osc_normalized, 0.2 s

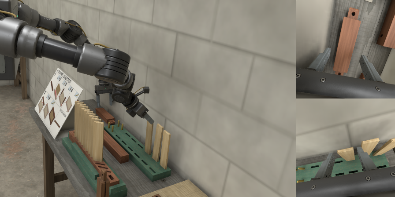R 672 -88 223, 68 17 -71, 24 -97 0, 56. L 583 418 87, 3 -17 -98, -97 -23 1, 72. Base. Camera 214 -1238 790, 34 87 -35, 94 -33 10

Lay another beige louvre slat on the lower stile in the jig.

[0.004, -0.002, -0.004, 0.000, 0.000, 0.000, -0.01, 0.000, 0.000, 0.000, 0.000, 0.000, 0.000, -0.31, 0.000, 0.000, 0.000]
